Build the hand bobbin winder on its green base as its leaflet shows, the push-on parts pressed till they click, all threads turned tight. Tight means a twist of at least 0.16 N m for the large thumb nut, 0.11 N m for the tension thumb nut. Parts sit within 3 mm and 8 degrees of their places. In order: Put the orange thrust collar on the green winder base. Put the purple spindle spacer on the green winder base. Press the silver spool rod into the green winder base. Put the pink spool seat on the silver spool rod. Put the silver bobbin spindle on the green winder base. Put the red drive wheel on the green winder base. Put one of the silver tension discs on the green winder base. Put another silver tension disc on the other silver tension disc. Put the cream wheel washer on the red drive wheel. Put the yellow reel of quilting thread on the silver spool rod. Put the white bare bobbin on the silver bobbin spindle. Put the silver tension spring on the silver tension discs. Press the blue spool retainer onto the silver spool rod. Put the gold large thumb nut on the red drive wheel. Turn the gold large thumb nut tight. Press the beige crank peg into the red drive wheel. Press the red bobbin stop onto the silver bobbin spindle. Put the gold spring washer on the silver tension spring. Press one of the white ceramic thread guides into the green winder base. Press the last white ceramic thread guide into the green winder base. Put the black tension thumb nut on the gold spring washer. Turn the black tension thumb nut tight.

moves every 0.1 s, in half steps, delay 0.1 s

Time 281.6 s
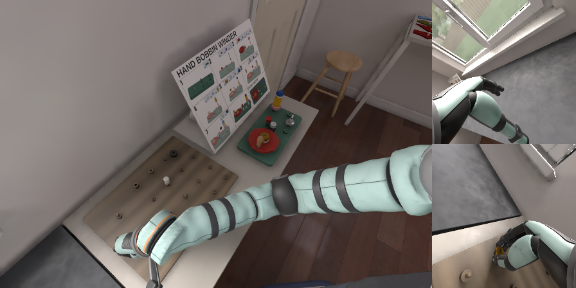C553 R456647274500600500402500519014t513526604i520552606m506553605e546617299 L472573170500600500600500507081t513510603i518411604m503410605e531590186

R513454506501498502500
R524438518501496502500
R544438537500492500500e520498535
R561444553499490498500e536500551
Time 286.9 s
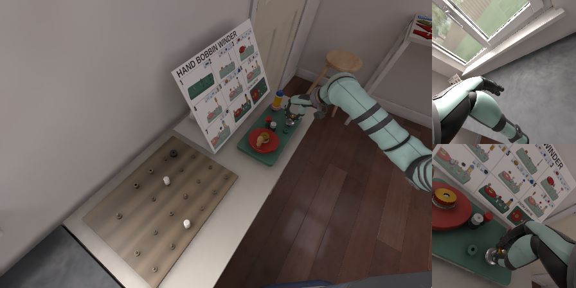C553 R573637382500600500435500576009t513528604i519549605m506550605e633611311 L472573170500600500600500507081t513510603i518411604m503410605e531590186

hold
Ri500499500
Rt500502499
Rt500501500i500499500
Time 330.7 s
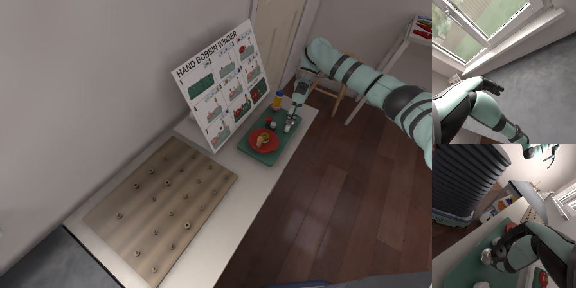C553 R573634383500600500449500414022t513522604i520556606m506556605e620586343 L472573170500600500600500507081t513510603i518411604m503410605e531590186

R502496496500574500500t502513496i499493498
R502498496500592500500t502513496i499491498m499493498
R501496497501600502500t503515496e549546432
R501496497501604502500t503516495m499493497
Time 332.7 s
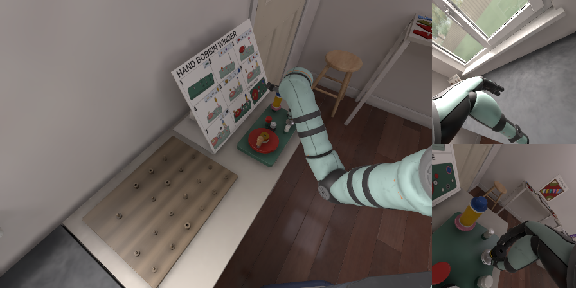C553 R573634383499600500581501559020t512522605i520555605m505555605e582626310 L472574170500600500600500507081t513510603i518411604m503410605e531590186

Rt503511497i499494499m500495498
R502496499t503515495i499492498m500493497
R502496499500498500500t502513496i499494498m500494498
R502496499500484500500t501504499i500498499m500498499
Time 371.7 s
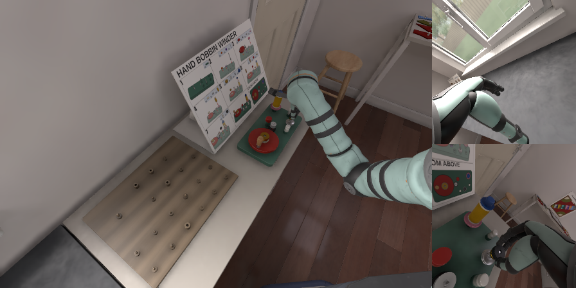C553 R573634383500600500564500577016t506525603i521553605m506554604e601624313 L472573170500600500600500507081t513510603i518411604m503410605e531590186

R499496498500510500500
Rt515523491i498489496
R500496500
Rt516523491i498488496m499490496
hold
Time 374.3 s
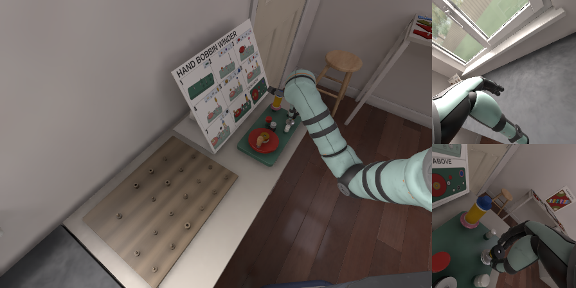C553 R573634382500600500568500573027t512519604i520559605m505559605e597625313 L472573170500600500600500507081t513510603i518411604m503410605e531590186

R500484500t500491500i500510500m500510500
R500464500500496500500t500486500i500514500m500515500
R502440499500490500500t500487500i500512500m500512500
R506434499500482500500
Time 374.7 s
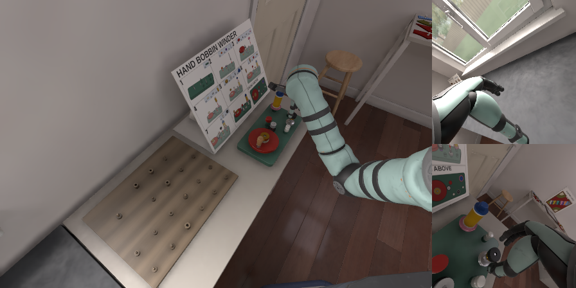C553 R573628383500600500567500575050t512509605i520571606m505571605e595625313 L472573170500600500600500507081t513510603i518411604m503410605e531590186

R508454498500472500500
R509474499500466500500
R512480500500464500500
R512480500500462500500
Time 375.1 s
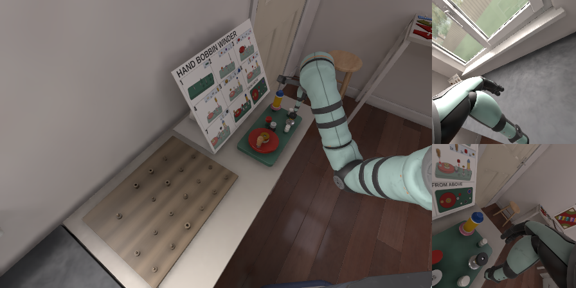C553 R574620383500600500548500587060t512503605i520575606m505575605e595623316 L472573170500600500600500507081t513510603i518411604m503410605e531590186

R511480498500462500500e566480510
R511480498500464500500e565476508
R509480499501464502500
R509480499499462503500
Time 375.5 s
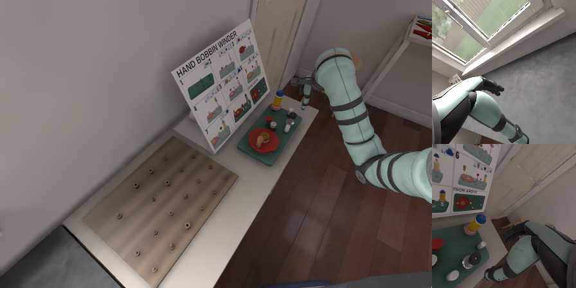C553 R576616383501600500521500598060t512503605i520575606m505575605e609619318 L472573170500600500600500507081t513510603i518411604m503410605e531590186

R511480498498462501500
R511478498501464502500
R511480498501464502500
R511480498500464500500
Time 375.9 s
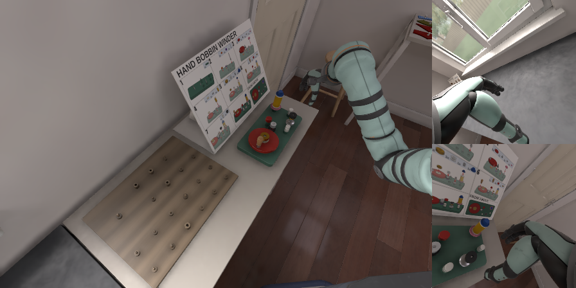C553 R578612383500600500493500600060t512503605i520575606m505575605e619614319 L472573170500600500600500507081t513510603i518411604m503410605e531590185

R510480501500464500500
R510480501499462503500
R511480498499462503500e514490504
R511480498500464500500e509492504
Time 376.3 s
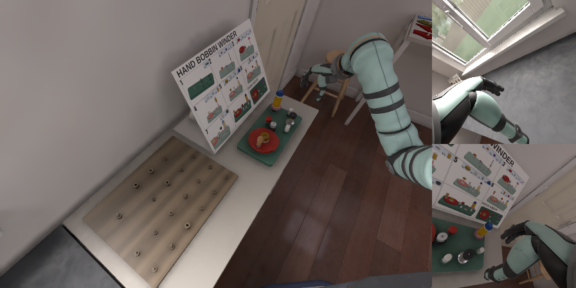C553 R580608384500600500464500593060t512503605i520575606m505575605e626611319 L472573170500600500600500507081t513510603i518411604m503410605e531590185

R509480499500464500500e511486507
R509480499500464500500e512484509
R511480498500464500500e510486510
R511480498500464500500
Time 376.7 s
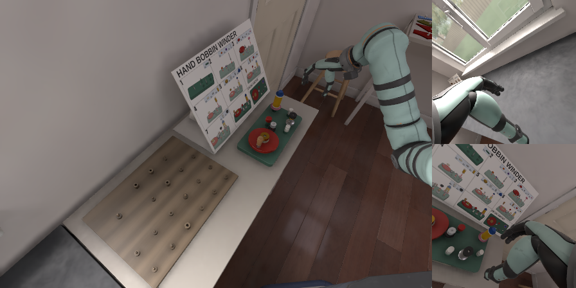C553 R581605384500600500439500579060t512503605i520575606m505575605e628608321 L472573170500600500600500507081t513510603i518411604m503410605e531590185

R509480499501464502500
R509484499501468502500
R508496498500476500500
R506504499500486500500
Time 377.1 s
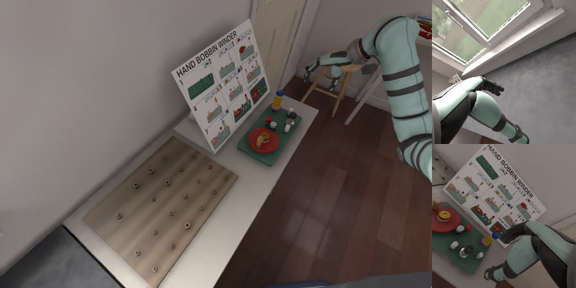C553 R583602384500600500421500561060t512503605i520575606m505575605e631604323 L472573170500600500600500507081t513510603i518411604m503410605e531590186

hold
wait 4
R502496496
hold
hold
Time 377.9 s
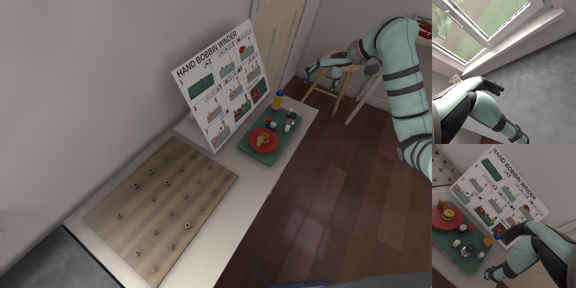C553 R583602384500600500418500558060t512503605i520575606m505575605e631604323 L472573170500600500600500507081t513510603i518411604m503410605e531590186

hold
hold
hold
hold
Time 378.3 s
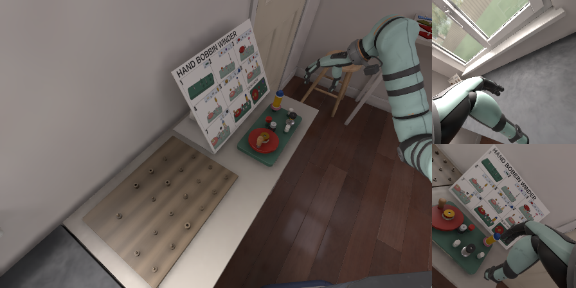C553 R583602384500600500419500558060t512503605i520575606m505575605e631604323 L472573170500600500600500507081t513510603i518411604m503410605e531590186

hold
hold
hold
hold
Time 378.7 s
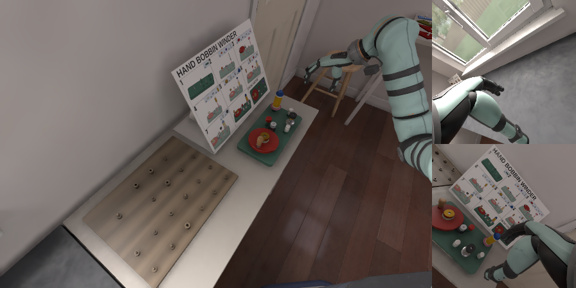C553 R583602384500600500419500558060t512503605i520575606m505575605e631604323 L472573170500600500600500507081t513510603i518411604m503410605e531590186

done
